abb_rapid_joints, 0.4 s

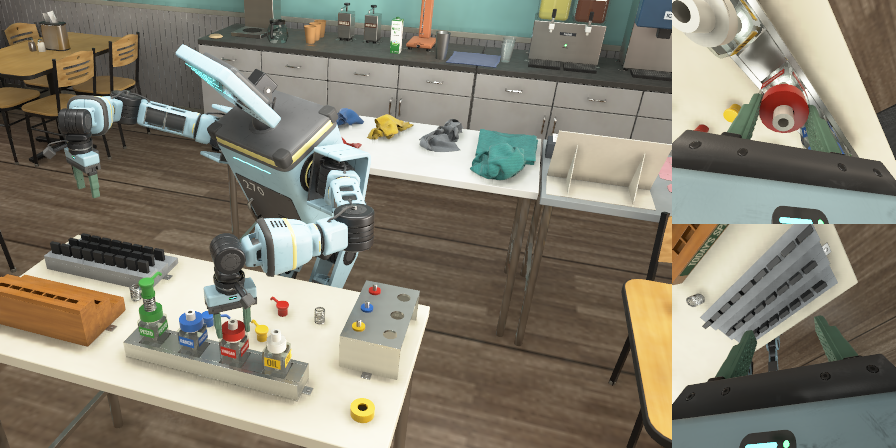R joints 137 48 -97 89 105 -100 41, 531 -302 252, 0 0 -100, 1 -100 0, 75. L joints 124 55 -99 83 -84 90 -87, 558 390 137, 0 0 -100, 91 -42 0, 54. Torso joints 427. Base. Camera 1230 1304 1049, -65 -58 -49, -68 74 3
T_ROB_R: MoveAbsJ [136.8,48.2,-97.0,89.3,104.6,-99.6,40.9], vmax, fine, tool0;
T_ROB_R: g_MoveTo 74.5;
T_ROB_L: MoveAbsJ [124.5,54.7,-99.2,82.8,-84.1,89.8,-87.3], vmax, fine, tool0;
T_ROB_L: g_MoveTo 54.3;
Set_torso [426.9];
Set_base [0.0,0.0,0.0];

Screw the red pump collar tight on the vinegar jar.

T_ROB_R: MoveAbsJ [136.9,48.2,-97.0,89.3,104.6,-99.7,40.9], vmax, fine, tool0;
T_ROB_L: MoveAbsJ [124.0,54.7,-98.1,83.0,-84.7,90.4,-138.3], vmax, fine, tool0;
T_ROB_L: g_MoveTo 52.1;
Set_base [0.1,0.3,0.0];
